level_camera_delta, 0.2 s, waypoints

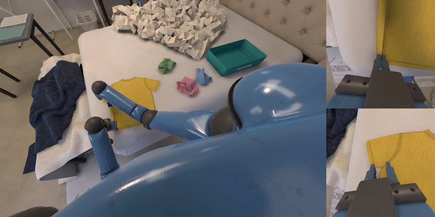R -409 638 450, -36 85 39, 73 0 68, 31. L -316 677 222, -6 97 25, 97 0 24, 3. Base. Camera 691, 0 88 48, 100 0 0

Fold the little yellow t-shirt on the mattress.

R471512511500498500500 L500500500500500500499 B500500500
